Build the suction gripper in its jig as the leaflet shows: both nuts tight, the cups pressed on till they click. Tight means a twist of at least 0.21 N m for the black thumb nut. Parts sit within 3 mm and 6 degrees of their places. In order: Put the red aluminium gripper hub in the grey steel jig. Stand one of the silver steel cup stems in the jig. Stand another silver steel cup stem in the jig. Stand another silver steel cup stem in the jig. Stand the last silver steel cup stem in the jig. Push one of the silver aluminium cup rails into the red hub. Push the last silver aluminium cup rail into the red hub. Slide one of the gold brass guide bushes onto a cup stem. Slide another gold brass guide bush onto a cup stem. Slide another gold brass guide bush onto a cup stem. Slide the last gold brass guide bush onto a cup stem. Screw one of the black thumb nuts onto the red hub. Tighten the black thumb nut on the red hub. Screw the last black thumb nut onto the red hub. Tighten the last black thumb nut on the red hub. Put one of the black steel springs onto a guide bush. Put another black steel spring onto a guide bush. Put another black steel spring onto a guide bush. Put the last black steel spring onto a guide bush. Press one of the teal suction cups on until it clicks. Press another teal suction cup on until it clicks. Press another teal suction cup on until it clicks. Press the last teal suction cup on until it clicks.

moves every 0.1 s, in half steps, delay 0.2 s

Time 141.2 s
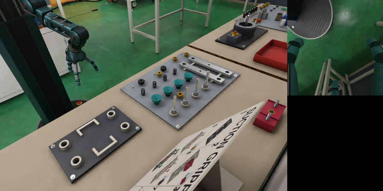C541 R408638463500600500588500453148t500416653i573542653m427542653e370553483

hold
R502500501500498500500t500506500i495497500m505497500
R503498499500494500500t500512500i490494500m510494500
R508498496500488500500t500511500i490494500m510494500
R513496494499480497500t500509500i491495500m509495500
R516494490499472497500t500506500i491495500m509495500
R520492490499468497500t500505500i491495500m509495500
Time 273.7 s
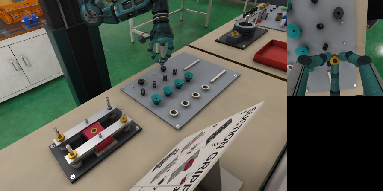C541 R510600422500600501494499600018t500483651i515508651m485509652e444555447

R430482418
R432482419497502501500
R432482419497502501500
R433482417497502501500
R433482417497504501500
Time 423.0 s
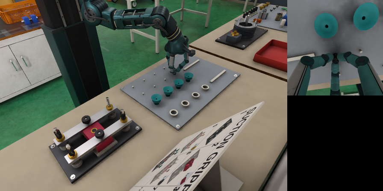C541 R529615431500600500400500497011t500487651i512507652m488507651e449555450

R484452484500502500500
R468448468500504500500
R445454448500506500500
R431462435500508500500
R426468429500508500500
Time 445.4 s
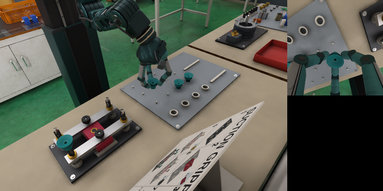C541 R498595382501600500403501525031t500476652i521512652m479512652e447554440

R410480441
R408482440
R409480438
R409480438499502502500
R410482441
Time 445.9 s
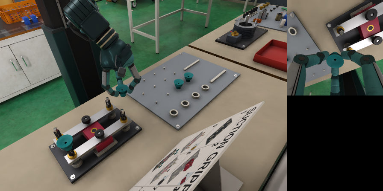C541 R473590365501600500403501524031t500476652i520512652m479512652e443552429

R410482441
R408484440i496497499m504496499
R410488441i496497499m504496499
R417492445i496497498m504496498
R429498453i496496498m504496498
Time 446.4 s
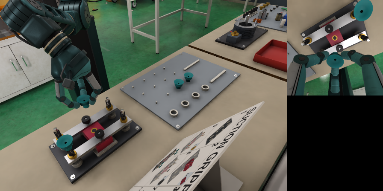C541 R448585348501600500403501525031t500476652i520512652m479512652e435546414

R444504465i496496498m504496498
R462510475i496496498m504496498
R481514487t500505498i496496498m504496498
R493512496i497496498m504496498
Ri497496498m503496498
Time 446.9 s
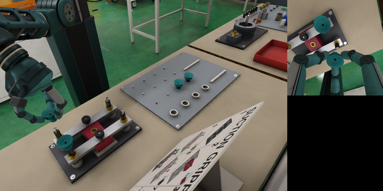C541 R432586338500600500403500525031t500476652i520512652m480512652e429541405

Rt500504499i497496499m504496498
Ri497496499m504496498
Ri497496499m503496499
R500506500t500505498i496496498m503496498
R500516500i496496498m503496498
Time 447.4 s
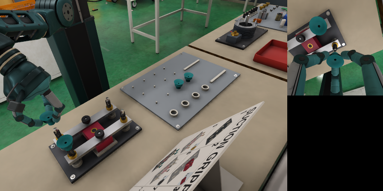C541 R431587338500600500403500525031t500476652i521512652m480512652e429541406

R502520501i496496498m504496498
R503518499t500504499i496496498m504495498
R501516498i496496498m504495498
R500514500i496496498m504495498
R500512500t500505498i496496498m504495498
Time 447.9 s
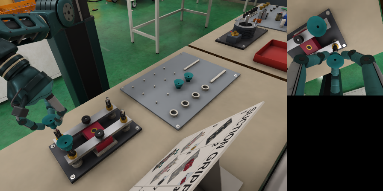C541 R432591338500600500403500525032t500476652i521512652m479512652e429541406

R500512500i496496498m504495498
R500510500i496496498m504495498
Rt500504498i495496498m504495498
Ri495496498m505495498
Ri495496498m505495498
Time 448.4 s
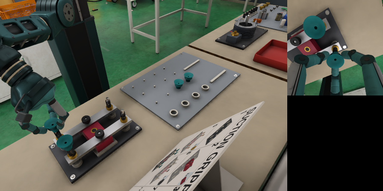C541 R432595337500600500403500525032t500476652i521512652m479512652e429541406

Ri495496498m505495498
Rt500510496i487490494m512490494
Rt500519492i477484487m523484487
Rt500526487i469480479m531480479
Ri469480479m531480479
R500504500i469480479m530480479
R500510500i469481479m530480479
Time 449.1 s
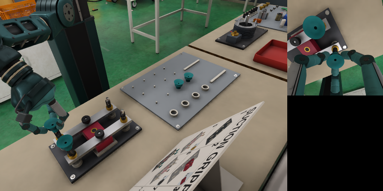C541 R432594337500600500403500525029t500478651i520512652m480512652e429541406

R499514502i469481479m530480479
R501516503i470481479m530480479
R501520503i470481479m530480479
R501522503i470481479m530480480
R499524502i470481480m530481480
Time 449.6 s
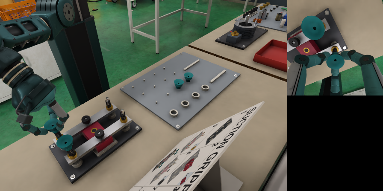C541 R432596337500600499403500525029t500478651i520511652m480512651e429541406

hold
hold
hold
R501512503
R501502503
R502494501
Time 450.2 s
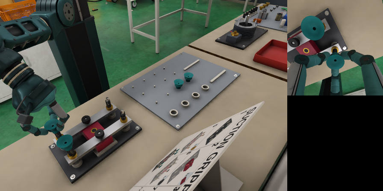C541 R432596337500600499403500525029t500478651i520511651m480511651e429541406

R500488500
R499488502i469482478m531482479
hold
hold
hold
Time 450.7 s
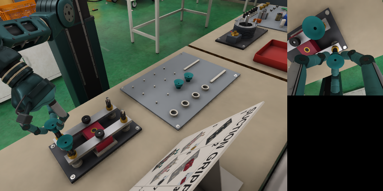C541 R432595337500600500403500525029t500478651i520512652m480512652e429542406

R500500500t500519491i475486485m525486485
R500504500t500506497i491495496m509495496
Rt500499500i500500501m500500501
Rt500499500i501500500m499500500
Rt500499500i501501500m499501500
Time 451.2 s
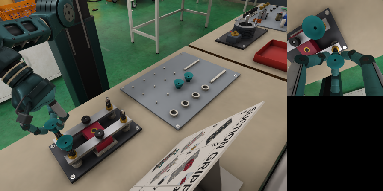C541 R432595337500600500403500525031t500477651i521512652m479512652e429541406

Rt500498500i501501499m499501499
Rt500494500i505503499m496502499
Rt500492500i507504500m494504500
Ri505503500
hold
